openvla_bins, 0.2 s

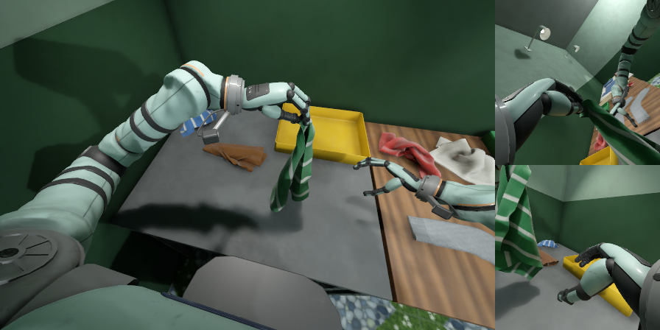R 321 41 502, -68 31 66, -22 -95 22, 61, tips 13 2 104, 18 76 106, 4 76 105. L 98 -81 340, 72 43 54, -69 40 61, 0, tips 11 -44 103, 19 -49 105, 4 -44 103. Base. Head 14 49. Camera 1382, -3 -58 -81

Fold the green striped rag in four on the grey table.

122 129 130 114 117 135 195 128 128 128 128 128 128 128 128 128 126 131 130 128 131 131 0 128 128 128 128 128 128 128 128 128 128 128 128 128 128
